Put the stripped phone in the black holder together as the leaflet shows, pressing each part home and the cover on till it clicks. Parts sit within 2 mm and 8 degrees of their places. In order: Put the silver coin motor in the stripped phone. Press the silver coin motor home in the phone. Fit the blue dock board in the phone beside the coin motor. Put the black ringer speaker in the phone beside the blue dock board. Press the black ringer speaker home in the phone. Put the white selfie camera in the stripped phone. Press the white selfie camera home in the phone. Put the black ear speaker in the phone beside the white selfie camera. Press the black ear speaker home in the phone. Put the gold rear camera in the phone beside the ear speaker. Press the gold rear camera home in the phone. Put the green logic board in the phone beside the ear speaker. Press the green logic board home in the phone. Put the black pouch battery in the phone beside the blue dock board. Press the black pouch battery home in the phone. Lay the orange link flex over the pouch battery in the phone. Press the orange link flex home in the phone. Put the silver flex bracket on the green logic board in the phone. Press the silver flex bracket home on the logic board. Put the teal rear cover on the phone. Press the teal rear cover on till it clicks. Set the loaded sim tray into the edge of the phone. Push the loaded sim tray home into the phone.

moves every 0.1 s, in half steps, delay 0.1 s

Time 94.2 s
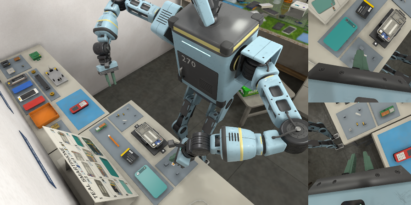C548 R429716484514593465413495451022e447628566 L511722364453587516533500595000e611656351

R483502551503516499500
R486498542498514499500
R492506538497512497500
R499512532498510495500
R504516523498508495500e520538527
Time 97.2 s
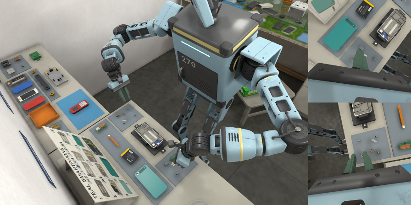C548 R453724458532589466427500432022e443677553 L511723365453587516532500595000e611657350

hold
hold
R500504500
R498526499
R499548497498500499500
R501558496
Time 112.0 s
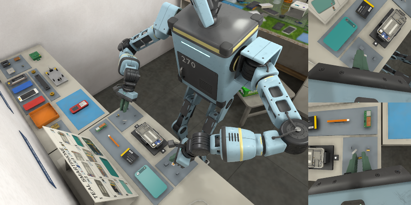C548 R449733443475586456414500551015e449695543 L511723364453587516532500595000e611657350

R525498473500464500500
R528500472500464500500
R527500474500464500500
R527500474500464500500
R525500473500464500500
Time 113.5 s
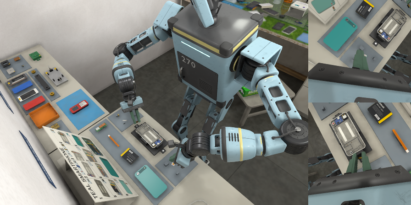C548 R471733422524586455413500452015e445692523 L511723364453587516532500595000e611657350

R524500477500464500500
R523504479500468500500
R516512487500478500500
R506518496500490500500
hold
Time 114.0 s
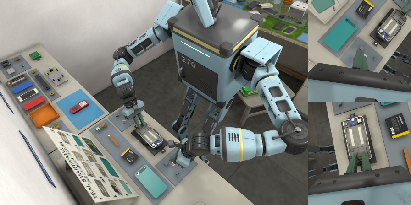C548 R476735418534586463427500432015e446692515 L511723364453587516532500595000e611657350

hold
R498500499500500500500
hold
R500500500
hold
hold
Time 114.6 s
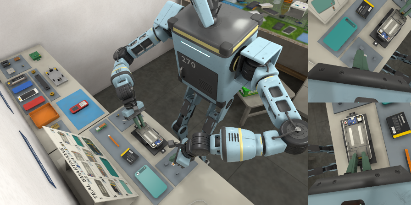C548 R476736418534586463427500432015e446692515 L511723364453587516532500595000e611657350

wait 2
R499504502
R501508503500502500500
R501510503
R500508500
hold
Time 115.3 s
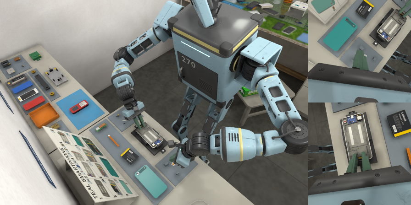C548 R476737418534586462426500433015e446693516 L511723364453587516532500595000e611657350

hold
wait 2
R500500500500500500510
R500500500500500500504
R500498500
R500494500
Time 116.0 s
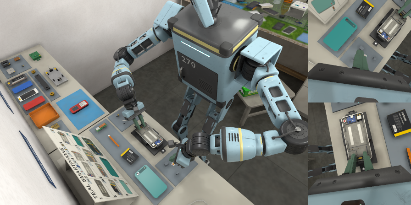C548 R476737418534586462426500433019e446693516 L511723364453587516532500595000e611657350

R500492500
hold
hold
hold
R500500500500500500482
hold
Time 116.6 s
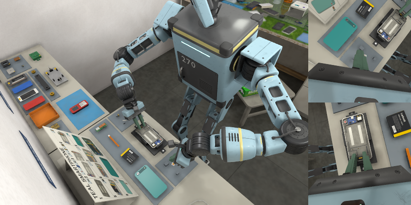C548 R476736418534586462426500433017e446692516 L511723364453587516532500595000e611657350

hold
hold
R500504500
R500510500
R500512500
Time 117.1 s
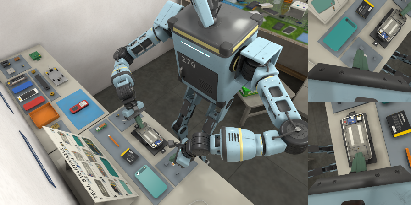C548 R476737418534586462426500433000e446693516 L511723364453587516532500595000e611657350

R500510500
R500506500
R500496500
R500490500
R500490500
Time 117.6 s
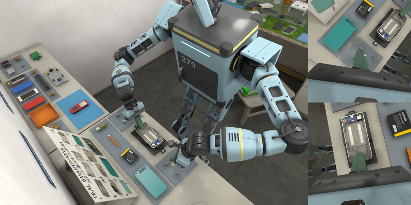C548 R476737418534586462426500433000e446693516 L511723364453587516532500595000e611657350

hold
L500500500
hold
R497494503500500500522
R493482506500502500500
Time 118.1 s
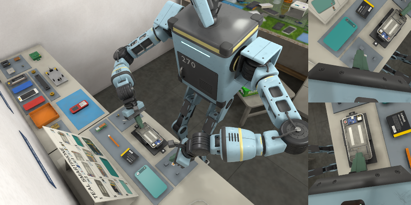C548 R476736419534586462426500433000e446692516 L511723364453587516532500595000e611657350

R485478511498512499500
R475486516497524497500
R471498521497532497500
R470502523496536499500
R468500522496538499500
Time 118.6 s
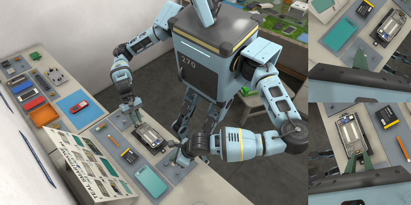C548 R469733423526585453413500451022e445691525 L511723364453587516533500595000e611657350

R468500522496538499500
R467500524496536499500
R467500524496536499500
R470500523496536499500
R468500522496536500500
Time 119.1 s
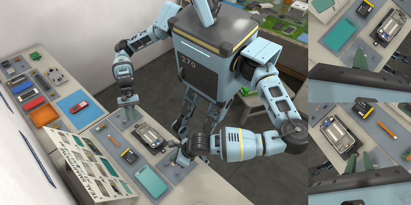C548 R460733430509583444401500484022e446692537 L511723364453587516532500595000e611657350

R467500524496536500500
R470500523496536500500
R467500524496538500500
R467500524496538500500
R469500525497536501500
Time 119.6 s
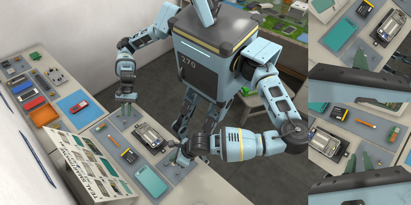C548 R451733436489580442402500520022e448694545 L511723364453587516532500595000e611657350

R469500525497536501500
R470500523496536500500
R469500525495536502500
R469502525497536503500
R470504523497538503500
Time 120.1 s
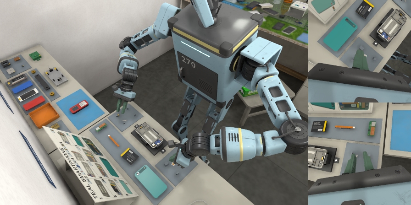C548 R443733443468578446414500552022e451696549 L511723364453587516532500595000e611657350

R478514519497536503500e510516495
R487526512497536501500
R494530504497530501500e509518482
R497526501499516502500e490490488
R497516501501506503500e481476495
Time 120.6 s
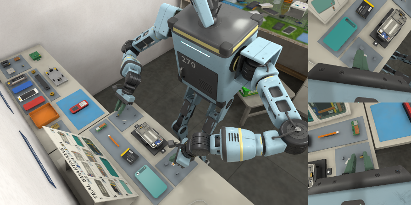C548 R439739445453577456432501573022e453699546 L511723364453587516532500595000e611656350

Re488486498
hold
hold
R500500500
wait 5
R502514501498498499500e489484502
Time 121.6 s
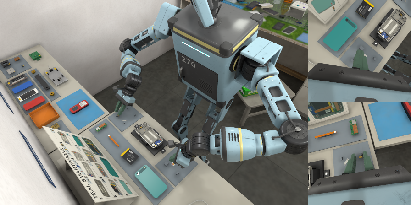C548 R439739446453577456432500574022e451697545 L511723364453587516532500595000e611657350

R502524501498494499500e476464502
R499522502e470454495
R499514502e472454489
R499508502e482472491
Re493490495
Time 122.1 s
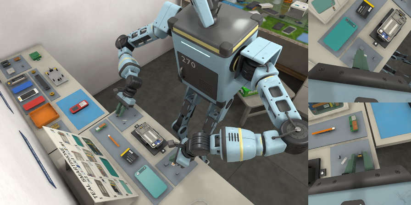C548 R439744446454576455430501572022e445687544 L511723364453587516532500595000e611657350

hold
hold
R500502500500500500487
R500502500
R500500500
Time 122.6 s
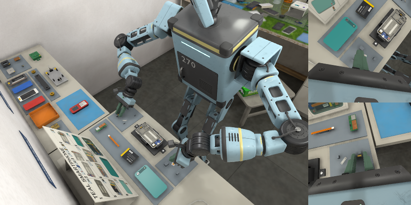C548 R439745446454576455430501572012e445687544 L511723364453587516532500595000e611657350

hold
R500498500
R500490500500500500497
R500482500
R500484500503494497500
R500490500507486494500
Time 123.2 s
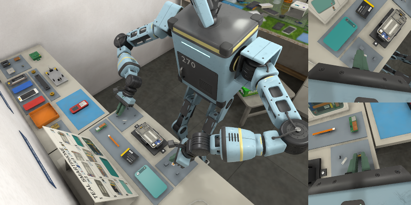C548 R439742446455577455430501571011e444686545 L511723364453587516532500595000e611657350

R501492498510480491500
R501496498515474489500
R501494496515470489500
R501494496515470489500
R501494496517472489500
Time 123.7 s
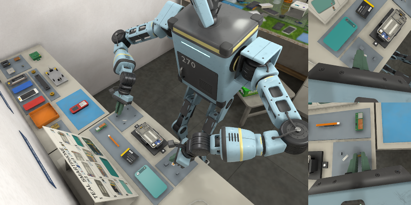C548 R440740445472585456416500554011e441679545 L511723364453587516532500595000e611657350

R500496496516472491500
R500498494516472491500e489478479
R501498492518472492500
R501496492517470494500
R503500493517470496500
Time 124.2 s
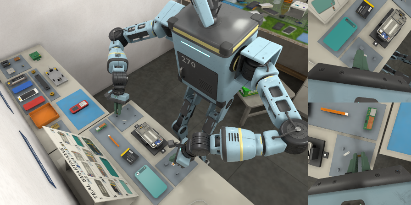C548 R440739444490593465404501529011e438674538 L511723364453587516532500595000e611656350

R498500493519472496500
R501500492519472496500
R501500492518470498500
R500502494519470501500
R500502494519472501500
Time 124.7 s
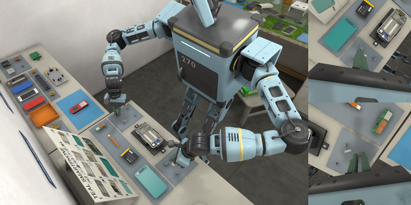C548 R440740442500598480400500501011e437673528 L511723364453587516532500595000e611656350

R500502494519472501500
R500502494518472503500
R500504494518472503500
R500506496518472505500
R501506498517472506500
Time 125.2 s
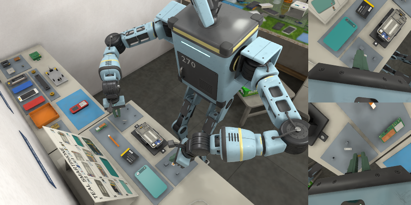C548 R440741440501600498403501474011e437672517 L511723364453587516532500595000e611656350

R501506498519472507500
R503508499517474506500
R502510501511480504500
R500510500507488505500
R499512502
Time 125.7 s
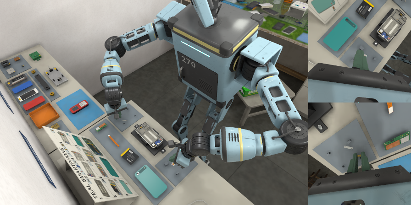C548 R440743440495599511412500453011e438671509 L511723364453587516532500595000e611656350

R500512500
R500508500
hold
hold
R500500500500500500507
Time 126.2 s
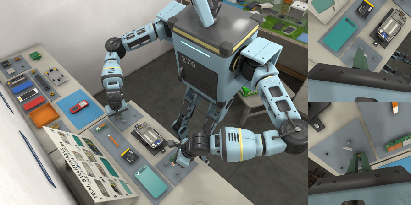C548 R440745440493599511412500452011e439672509 L511723364453587516532500595000e611656350

hold
hold
hold
R500498500
R500486500
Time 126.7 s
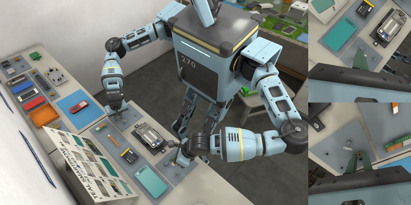C548 R440745440493599511412500452018e439672509 L511723364453587516532500595000e611656350

R500476500
R500482500
hold
R500500500
hold
R500498500500500500504
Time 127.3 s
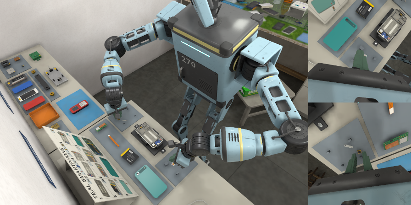C548 R440741440493599511412500452018e438670509 L511723364453587516532500595000e611656350

R501490498
R501482498499500497500
R501484496489500494500
R503492497478500490500
R503496497471500485500e493500553
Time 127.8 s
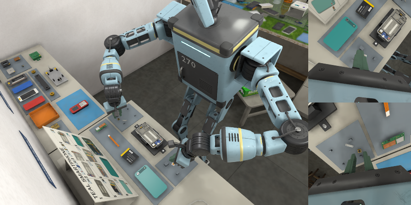C548 R441738439498600503412500452022e437670514 L511723364453587516532500595000e611656350

R502498494468498482500
R503498493467500481500
R504500495468500483500
R501500496468500483500
R501504498468500483500
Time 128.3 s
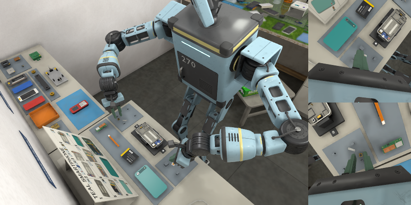C548 R441738438514595474412500452022e437672529 L511723364453587516532500595000e611656350

R500506500468500482500
R499506502470498484500
R499508502480500490500
R500510500491500495500
hold
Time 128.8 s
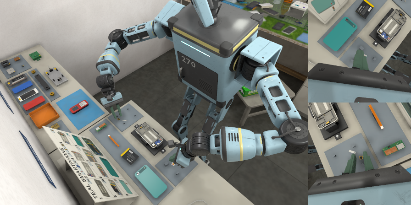C548 R441740438525585454412500452022e439676538 L511723365453587516532500595000e611656350

R501502498500500500500
R500500500
hold
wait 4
R500510500500508500500
R500522500500516500500
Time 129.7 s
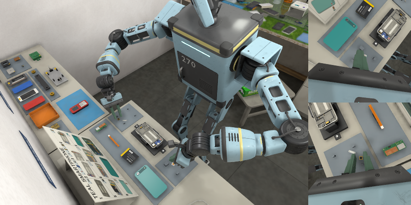C548 R441740438525585454412500453022e439677538 L511723364453587516532500595000e611656350

R500524500500512500500
R500518500500506500500
R498510499
R500504500
hold
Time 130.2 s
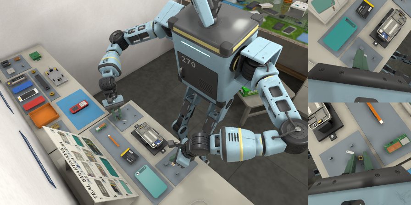C548 R441745438521585453409500460022e440678538 L511723364453587516532500595000e611656350

R500500500
R500500500500500500487
R500500500
hold
hold
R500498500
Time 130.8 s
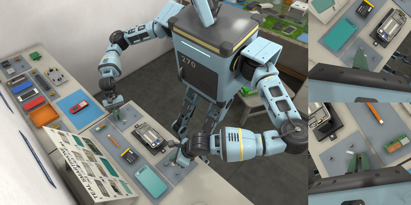C548 R441745438521585452409500460012e440678538 L511723364453587516532500595000e611656350

R500486500500500500497
R501470498
R509450493500494500500
R523440483500488500500
R545458466500484500500
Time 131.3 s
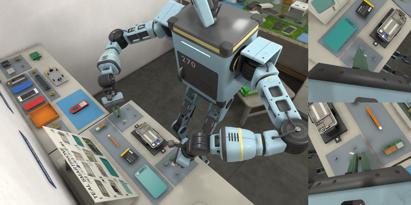C548 R443735436523585453410500456011e439675538 L511723365453587516532500595000e611656350

R563484451500482500500e493500450
R572498446500482500500
R573500444500482500500
R573500444500484500500
R569502447500484500500
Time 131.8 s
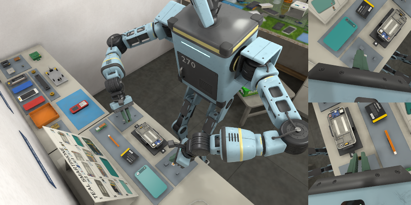C548 R463733422531585458419500441011e438677522 L511723364453587516532500595000e611657350

R557504457500482500500
R542506469500484500500
R522510483500490500500
R506514496
R499512502
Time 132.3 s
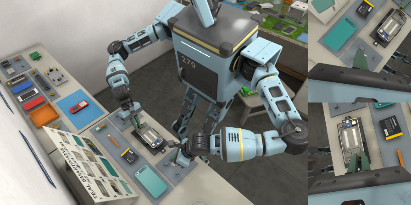C548 R472735415535585461426500433011e441680512 L511723364453587516532500595000e611657350

hold
R500500500
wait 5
R500506500
R500510500500498500500
R501512498
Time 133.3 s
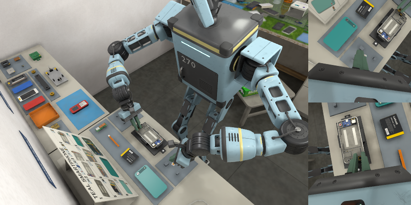C548 R472736415535585461426500433011e441681512 L511723364453587516532500595000e611657350

R501508498
hold
hold
hold
R500500500500500500504
hold
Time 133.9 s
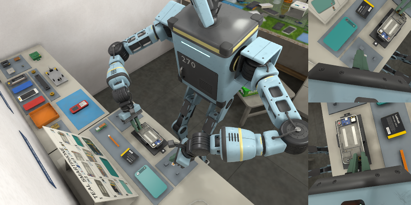C548 R472738415535585462427500432011e441681512 L511723364453587516532500595000e611657350

R500496500
R500490500
R500490500
hold
R500498500
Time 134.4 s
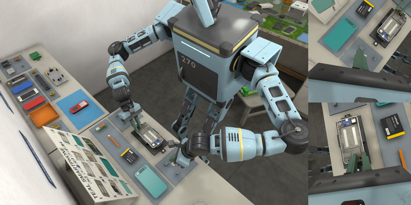C548 R472736415535585462427500432015e441680512 L511723364453587516532500595000e611657350

hold
R500500500
R500502500500500500485
hold
R500500500
